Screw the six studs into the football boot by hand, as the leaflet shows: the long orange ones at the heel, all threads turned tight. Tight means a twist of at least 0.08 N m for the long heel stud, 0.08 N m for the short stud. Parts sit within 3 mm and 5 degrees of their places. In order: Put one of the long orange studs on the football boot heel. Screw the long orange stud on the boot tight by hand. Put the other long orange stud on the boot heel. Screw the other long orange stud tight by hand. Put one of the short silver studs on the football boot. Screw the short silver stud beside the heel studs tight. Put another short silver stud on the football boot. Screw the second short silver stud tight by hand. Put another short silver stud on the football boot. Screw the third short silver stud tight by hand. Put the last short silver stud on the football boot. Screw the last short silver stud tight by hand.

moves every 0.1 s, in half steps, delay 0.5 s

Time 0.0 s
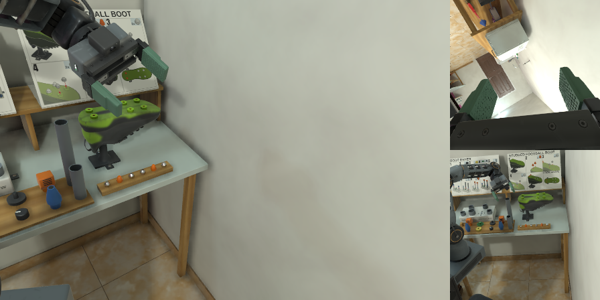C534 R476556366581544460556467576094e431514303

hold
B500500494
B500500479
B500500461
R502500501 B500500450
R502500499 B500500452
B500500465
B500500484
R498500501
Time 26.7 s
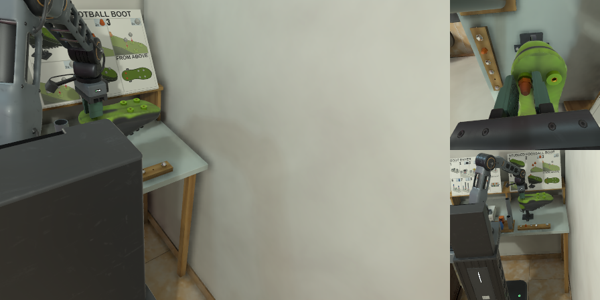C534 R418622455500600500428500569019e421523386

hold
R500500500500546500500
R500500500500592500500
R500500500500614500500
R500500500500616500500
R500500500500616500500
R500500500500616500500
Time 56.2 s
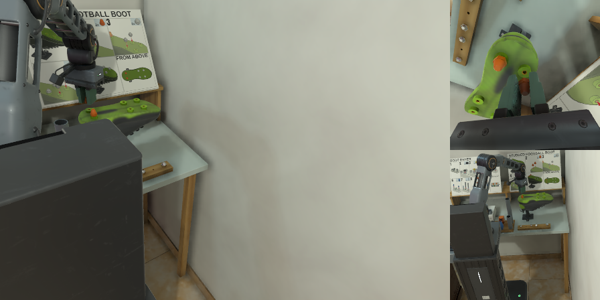C534 R412617464500600499402500518016e419526390

R500516500
R502518501
R500516500
R500514500
R500512500
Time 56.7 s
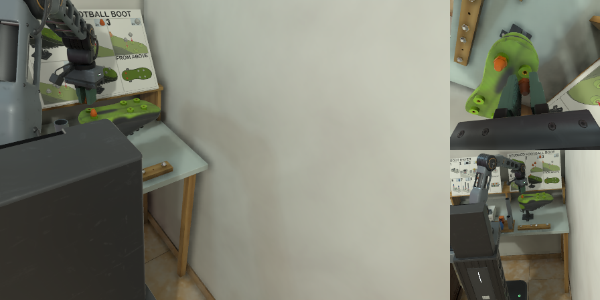C534 R412617464500600499402501518016e418526390

R500508500500502500500
R499504502500518500500
R499502502500534500500
R499502502500550500500
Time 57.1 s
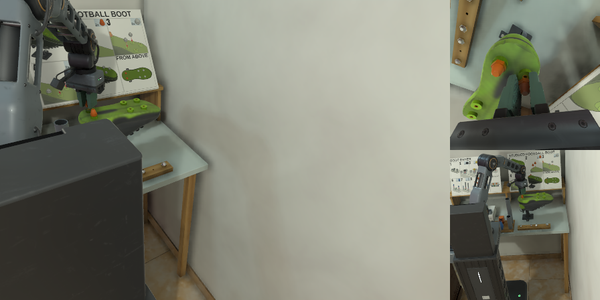C534 R412620464500600499402501518016e418527392

R499502502502554501500
R499502502502538501500
R501502502500516500500
hold
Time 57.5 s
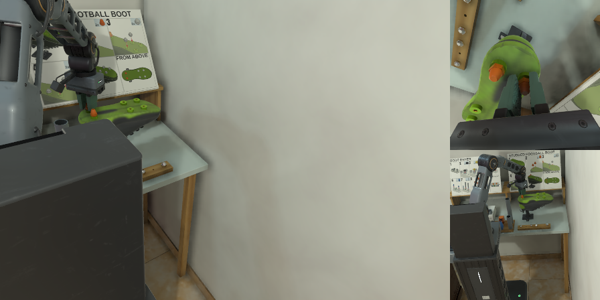C534 R412622464500600499404501526016e418527392

hold
R502502501500544500500
R502502501500588500500
R502502501500608500500
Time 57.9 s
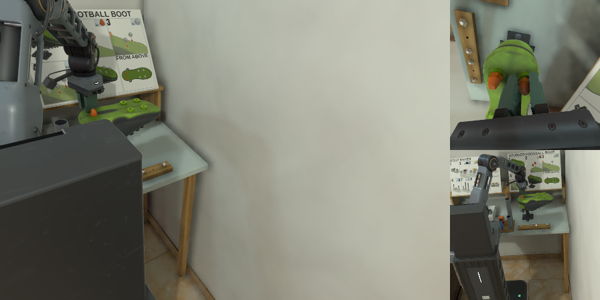C534 R412622464500600499416501554016e418527392

R500502500501610498500
R500502500501610498500
R500502500500610500500
R500502500500610500500
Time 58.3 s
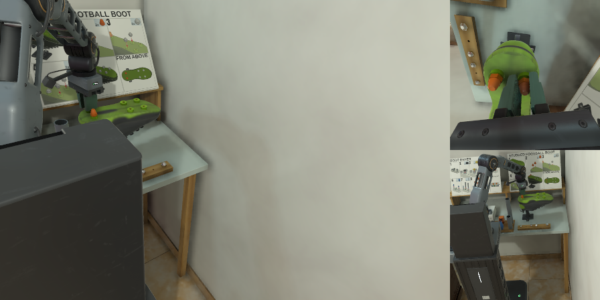C534 R412622464500600499422501563016e418527392

R502502501500610500500
R500502500500610500500
R500502500500610500500
R500502500500610500500
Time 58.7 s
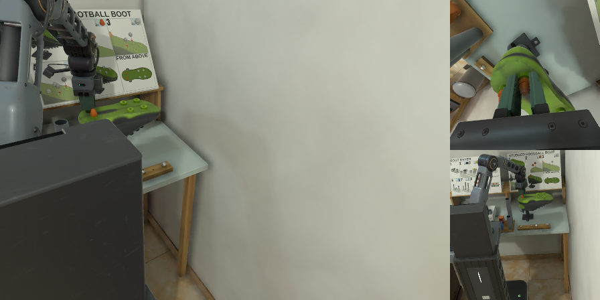C534 R412622464501600499499501600016e418527392

R500502500500610500500
R500502500500610500500
R500502500500610500500
R500502500500610500500
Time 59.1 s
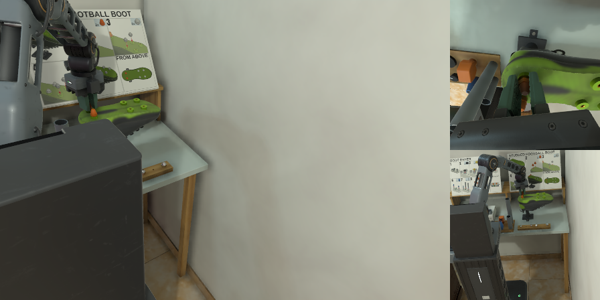C534 R412622464501600499571500571016e418527392

R500502500500610500500
R500502500500610500500
R500502500500610500500
R500502500500610500500
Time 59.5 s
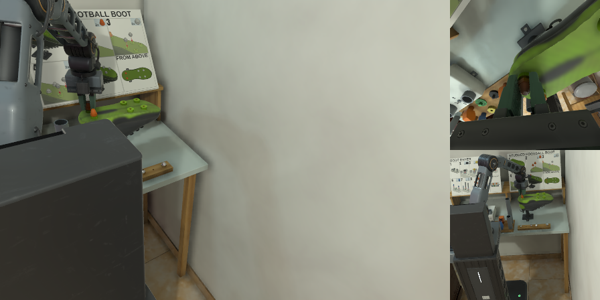C534 R412622464500600499600500509016e418527392

R500502500500610500500
R500502500500610500500
R500502500500610500500
R500502500500610500500
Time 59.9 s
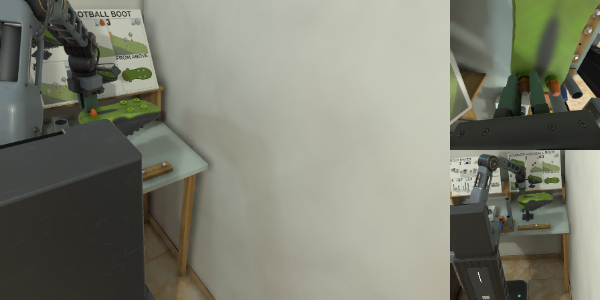C534 R412622464500600499570499429016e418527392

R500502500501610498500
R499502502501610498500
R499502502500606500510
R499502502502590501508
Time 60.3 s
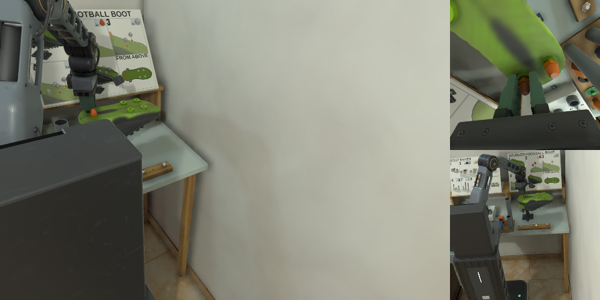C534 R412622464500600499498499400016e418527392

R499502502500570500500
R499502502500540500500
hold
hold
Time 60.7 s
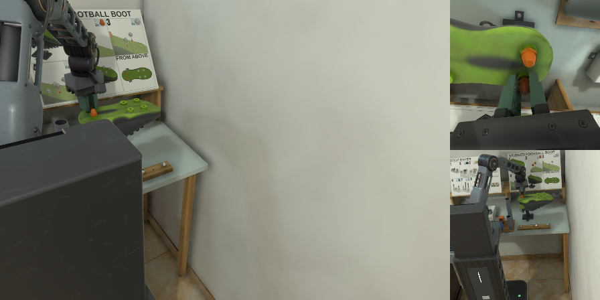C534 R412622464501600499428500431016e418528392

R501500498500490500500
R500500500500452500500
R500500500500410500500
R500500500500388500500
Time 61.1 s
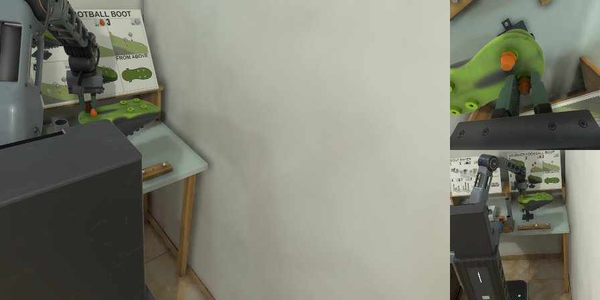C534 R412623464500600499406500467026e418528393

R500500500500386500500
R500498500500386500500
R500498500500384500500
R500500500500384500500
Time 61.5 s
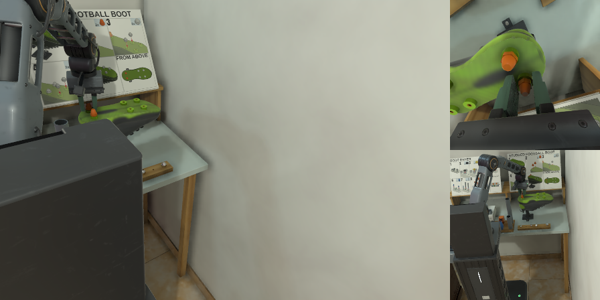C534 R412623464500600499416500447024e418528393

R500500500500384500500
R500500500500384500500
R500500500500384500500
R500500500498384499500
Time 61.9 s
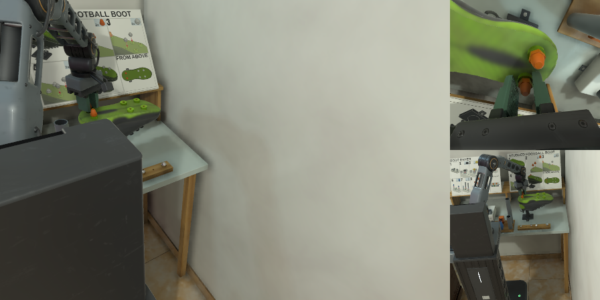C534 R412623464501600499472499404024e418528392

R500500500498386499500
R500500500500386500500
R500500500500384500500
R500500500500384500500
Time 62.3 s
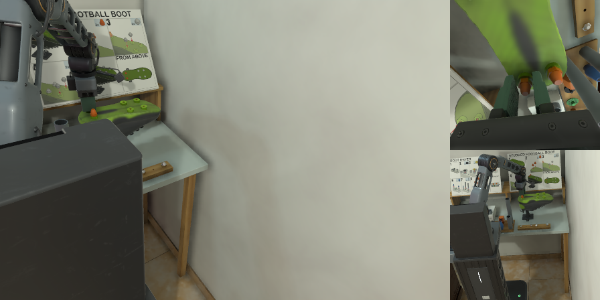C534 R412622464500600500561499421024e418527392

R500500500500384500500
R500500500500384500500
R500500500500384500500
R500500500500384500500
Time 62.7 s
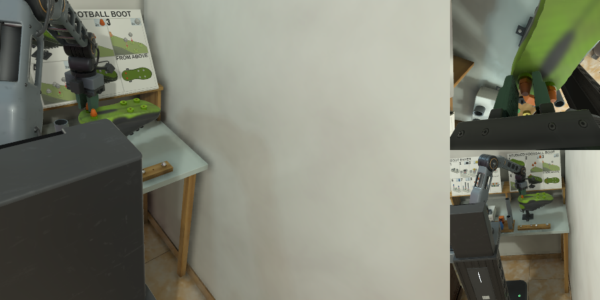C534 R412623464501600499598499481024e418527392

R500500500500386500500
R500500500500386500500
R500500500500384500500
R500500500500384500500
